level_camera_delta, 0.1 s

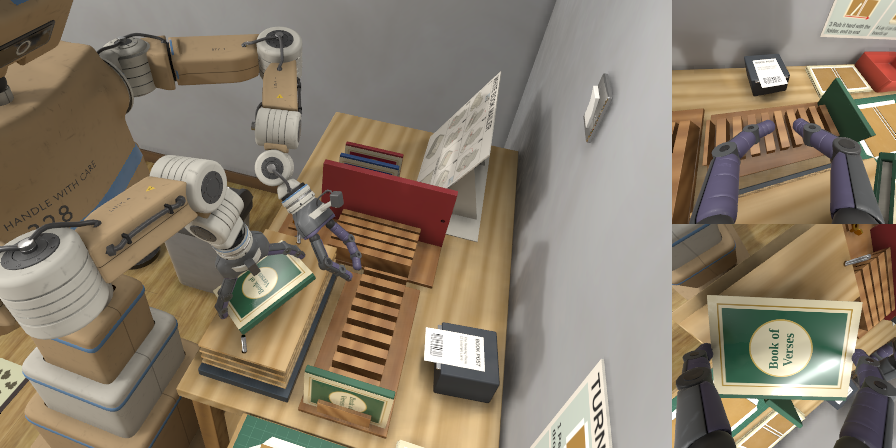R -86 717 578, 23 94 24, 76 -33 56, 126, tips 0 -86 139, 0 84 140. L 73 723 629, 63 60 -48, -48 -18 -86, 20, tips 0 19 146, 0 -18 147. Base. Camera 914, 4 69 72, 100 -6 0

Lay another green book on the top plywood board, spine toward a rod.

R497506500504542517500t500515507i500477508 L511514497503497498501t500500500i500500499 B500500500
